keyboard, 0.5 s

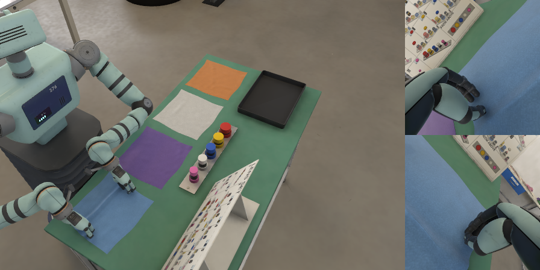R -415 1092 482, 2 100 -2, 84 -3 -54, 0, tips 14 40 99, 17 48 103, 4 52 103. L -304 1091 655, 2 100 -2, -84 3 54, 16, tips 13 -27 104, 18 -55 105, 3 -56 105. Base. Camera 1103, 0 76 65, 100 0 0

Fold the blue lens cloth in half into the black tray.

R> z16 thumb -3 -25 10 index 1 13 6 middle 0 5 3 L> x1 thumb -1 7 2 index 0 -3 1
